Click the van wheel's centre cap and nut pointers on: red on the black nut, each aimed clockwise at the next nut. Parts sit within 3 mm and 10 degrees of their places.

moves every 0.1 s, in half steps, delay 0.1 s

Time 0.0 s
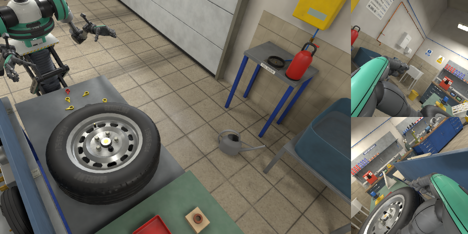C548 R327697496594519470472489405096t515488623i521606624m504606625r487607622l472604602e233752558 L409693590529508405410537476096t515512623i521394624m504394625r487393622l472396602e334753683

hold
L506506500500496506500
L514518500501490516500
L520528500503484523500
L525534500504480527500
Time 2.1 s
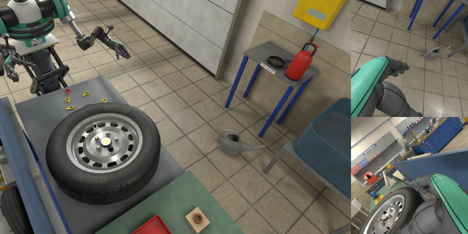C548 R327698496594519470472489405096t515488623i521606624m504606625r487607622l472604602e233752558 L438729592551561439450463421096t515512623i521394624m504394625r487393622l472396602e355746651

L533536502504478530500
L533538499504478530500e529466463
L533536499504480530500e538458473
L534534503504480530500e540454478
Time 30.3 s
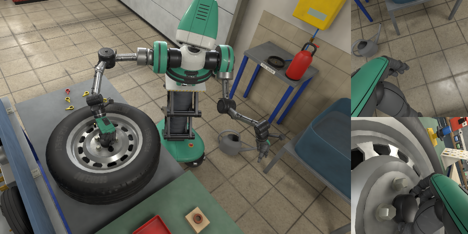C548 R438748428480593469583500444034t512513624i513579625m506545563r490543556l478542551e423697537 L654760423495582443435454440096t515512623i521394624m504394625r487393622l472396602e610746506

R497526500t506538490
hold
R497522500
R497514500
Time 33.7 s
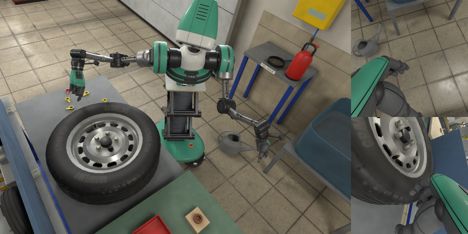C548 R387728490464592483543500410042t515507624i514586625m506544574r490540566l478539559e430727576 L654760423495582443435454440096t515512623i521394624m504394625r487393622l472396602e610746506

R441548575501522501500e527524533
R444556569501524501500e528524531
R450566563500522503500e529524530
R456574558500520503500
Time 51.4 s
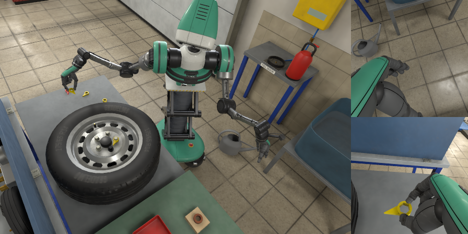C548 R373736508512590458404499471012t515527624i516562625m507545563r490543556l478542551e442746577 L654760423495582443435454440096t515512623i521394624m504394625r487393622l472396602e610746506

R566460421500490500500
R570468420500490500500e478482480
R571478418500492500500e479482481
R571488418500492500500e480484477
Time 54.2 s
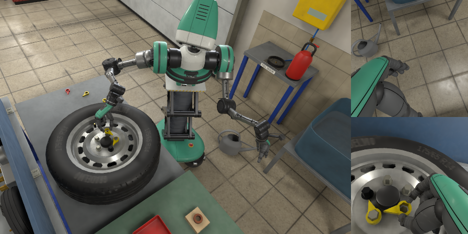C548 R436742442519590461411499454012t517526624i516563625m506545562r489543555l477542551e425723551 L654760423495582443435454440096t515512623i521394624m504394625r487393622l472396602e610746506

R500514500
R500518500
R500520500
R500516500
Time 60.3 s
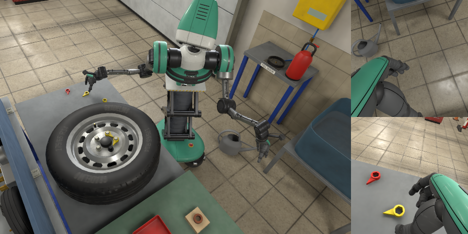C548 R377777560465591480451500587042t515507625i515586625m506543574r490540566l479539559e474757594 L654760423495582443435454440096t515512623i521394624m504394625r487393622l472396602e610746506

R500528506
hold
hold
hold
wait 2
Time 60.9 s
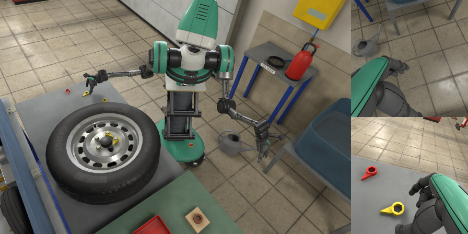C548 R377782561464591481452500588042t515507625i515586625m506543574r490540566l479539559e477758594 L654760423495582443435454440096t515512623i521394624m504394625r487393622l472396602e610746506

R500498500
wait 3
R484518498t500504500i500494500
R472536497t500510500i500488500
R479540496t500510500i500488500
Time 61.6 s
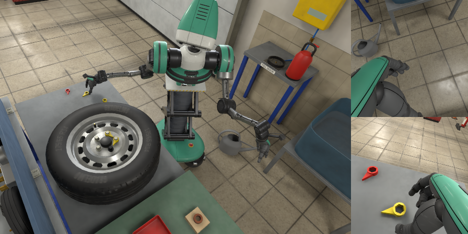C548 R375785561465591481452500588038t515509625i515582625m506543574r490540566l479539559e476758594 L654760423495582443435454440096t515512623i521394624m504394625r487393622l472396602e610746506

R493530499t500510500i500488500
R500516500t500509500i500488500
R501506501t500509500i500488500
Rt500511500
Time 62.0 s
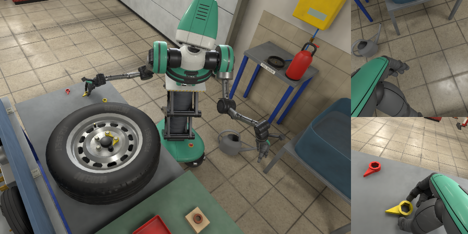C548 R373790560464591481452500588018t515521625i515567626m506543574r490540566l479539559e475759592 L654760423495582443435454440096t515512623i521394624m504394625r487393622l472396602e610746506

Rt500512500i501494500
Rt500508498i501491498
Rt501522492i504475490m500500497r500500498l500500498
Rt503535484i507463480r500500497
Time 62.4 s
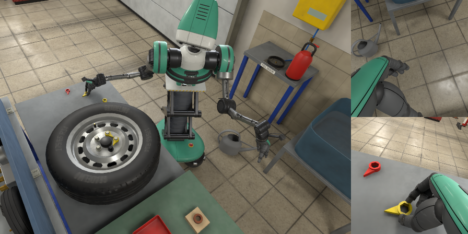C548 R373790560464591480452500588012t516526625i515563626m506543574r490540566l479539559e475759592 L654760423495582443435454440096t515512623i521394624m504394625r487393622l472396602e610746506

Rt504538483i508463479m500500497l501500497
R500498500t504540482i508463479m500500497r500500497
R500480497t503533486i506469484m500500497r500500497l501501498
R500458492500498500500t502525491i505476489m500500497l500500498e487492507
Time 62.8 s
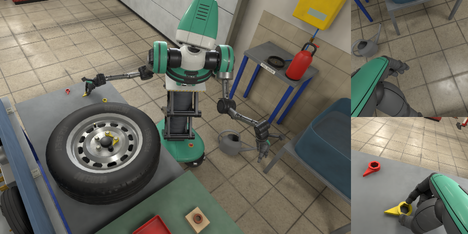C548 R373790560465592481452500588011t515526624i516561625m506544570r490540562l479540556e475759592 L654760423495582443435454440096t515512623i521394624m504394625r487393622l472396602e610746506

R502436482500488500500t501518494i503482493m500500497r500500497l500500498e482484513
R499424470500476500500t501519495m500500497l500500498e480482517
R497420460500468500500m500500497r500501497l500501498e477480517
R499426453500462500500m500500497l500501498e474480514
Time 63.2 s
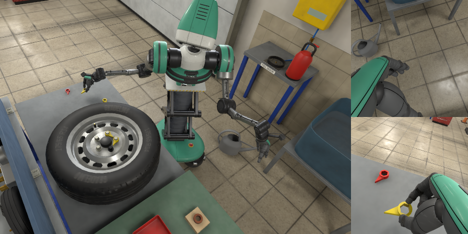C548 R374776555467591476442500581013t515525624i515561625m506544566r490540559l479540553e472757594 L654760423495582443435454440096t515512623i521394624m504394625r487393622l472396602e610746506

R499430450500460500500r500501498l500501498e474480511
R499434450500462500500m500501498r500501498e472480508
R500438449500462500500l500501499
R502444451499462499500r500502499
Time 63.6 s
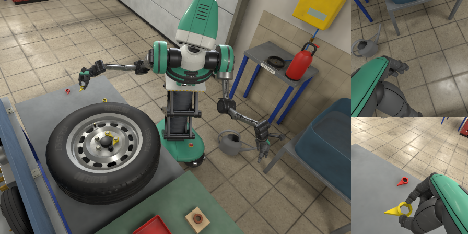C548 R374761544475592469421499562013t515525624i515561625m507544563r490541556l478541551e466752596 L654760423495582443435454440096t515512623i521394624m504394625r487393622l472396602e610746506

R505446451497460500500t502520494
R507448451499460501500
R510452451499462501500
R510454451500462500500
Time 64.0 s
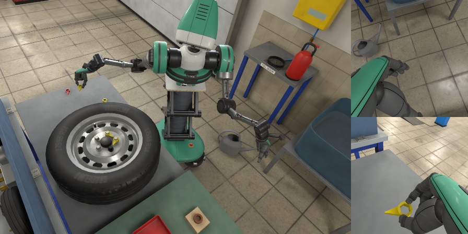C548 R376750533485591462407500536013t515525624i515561625m507545563r490543556l478542551e460749596 L654760423495582443435454440096t515512623i521394624m504394625r487393622l472396602e610746506

R512456452500462500500t502522494i503480493e470480498
R514458452499462499500t502519495i503482494
R516460451497462500500
R515462449499462501500i503482493
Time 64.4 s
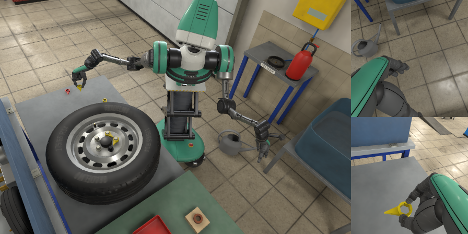C548 R379741523497591460400500509013t515525624i515562626m507545563r490543556l478542551e453745595 L654760423495582443435454440096t515512623i521394624m504394625r487393622l472396602e610746506

R516466448499462501500
R517468446499460499500
R517470446499460499500
R517472446500462500500
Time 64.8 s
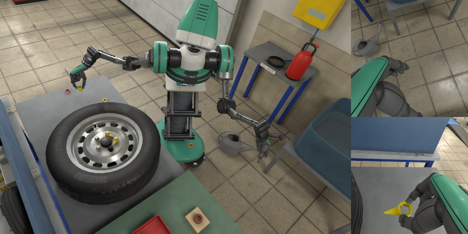C548 R383734511508591460402500479013t515525624i515561625m507545563r490543556l478542551e447742591 L654760423495582443435454440096t515512623i521394624m504394625r487393622l472396602e610746506

R519474445499462501500
R520476444499462501500
R522480442499462499500e470478476
R523484441499462499500
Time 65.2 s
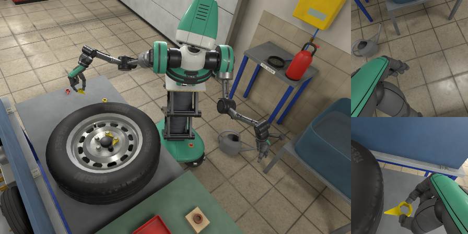C548 R388728499519591464412499453013t515525624i515561625m507545563r490543556l478542551e440738585 L654760423495582443435454440096t515512623i521394624m504394625r487393622l472396602e610746506

R522486439500462500500t503521494i504480492
R522490439499462501500t502520495i503481493
R523492438497462500500t502519495i503482493
R525496437499462499500t503523493i503478491
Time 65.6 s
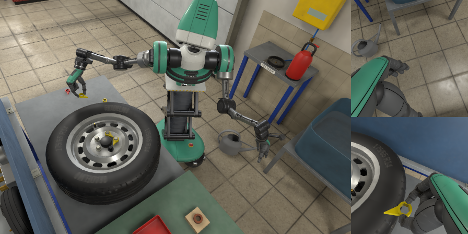C548 R394726487529591471429500430013t515525624i515561625m507545563r490543556l478542551e433733578 L654760423495582443435454440096t515512623i521394624m504394625r487393622l472396602e610746506

R525498437500462500500t503528491i505475489
R526500435499462501500t504532488i506471486
R526500432497462500500t504535486i507468484
R526502432499464499500t505538483i508465480e476460459
